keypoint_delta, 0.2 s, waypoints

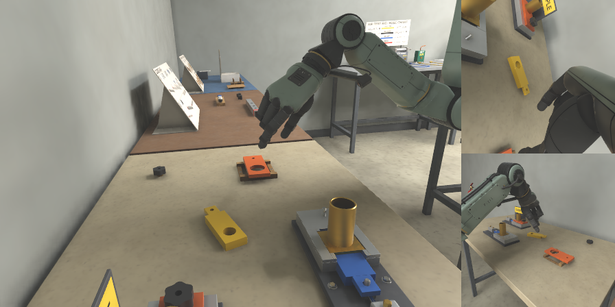R 90 211 652, -35 89 29, -67 -2 -75, 45, tips 20 12 149, 20 100 150, 8 52 89, -13 49 80. Camera 351, -2 35 94, 100 6 0

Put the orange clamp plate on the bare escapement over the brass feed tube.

R470506544545507496516508516t500500500i500500500m500500500r500500499
